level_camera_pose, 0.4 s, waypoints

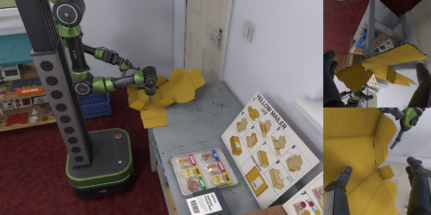R -102 902 1301, -13 53 84, -9 -85 52, 125, tips 0 -68 147, 12 74 146, -12 74 146. L -203 961 1474, 54 69 -48, 71 -7 70, 126, tips 0 93 134, 12 -92 135, -12 -92 135. Base. Camera 977, -2 63 77, 100 3 0
R474725575487553584491415552125t500500500i500500500m500500500 L449740618554569452571493570126t500500500i500500500m500500500 B500500500

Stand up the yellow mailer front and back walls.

R474728575486550585492413549126t500464479 L456741609554569452571493570126
